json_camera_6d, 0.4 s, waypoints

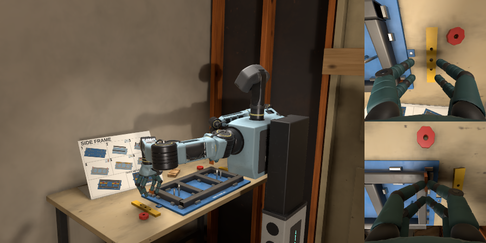R 188 226 1924, -1 98 19, 68 -13 72, 0, tips 18 -6 130, 19 10 131, -19 6 130, -19 -4 130. L -150 316 1475, 0 98 19, -74 13 -66, 41, tips 18 29 131, 19 -28 131, -19 -29 131, -19 28 131. Base. Camera 1531, 1 -98 -19
{"right": {"position": [0.188, 0.226, 1.924], "rotation": [-0.730, -0.137, 0.670, 0.684, -0.131, 0.718], "gripper": 0.000, "thumb": [0.018, -0.006, 0.130], "index": [0.019, 0.010, 0.131], "middle": [-0.019, 0.006, 0.130], "ring": [-0.019, -0.004, 0.130]}, "left": {"position": [-0.150, 0.316, 1.475], "rotation": [0.671, 0.144, -0.727, -0.741, 0.131, -0.659], "gripper": 0.041, "thumb": [0.018, 0.029, 0.131], "index": [0.019, -0.028, 0.131], "middle": [-0.019, -0.029, 0.131], "ring": [-0.019, 0.028, 0.131]}, "base": [0.000, 0.000, 0.000]}

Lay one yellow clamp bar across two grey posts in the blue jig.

{"right": {"position": [0.200, 0.230, 1.928], "rotation": [-0.729, -0.132, 0.672, 0.685, -0.134, 0.716], "gripper": 0.000, "thumb": [0.018, 0.017, 0.116], "index": [0.019, -0.026, 0.106], "middle": [-0.019, -0.026, 0.107], "ring": [-0.019, 0.028, 0.105]}, "left": {"position": [-0.158, 0.331, 1.462], "rotation": [0.694, 0.141, -0.706, -0.720, 0.127, -0.682], "gripper": 0.041, "thumb": [0.018, 0.028, 0.131], "index": [0.019, -0.029, 0.131], "middle": [-0.019, -0.029, 0.131], "ring": [-0.019, 0.028, 0.131]}, "base": [0.000, 0.000, 0.000]}
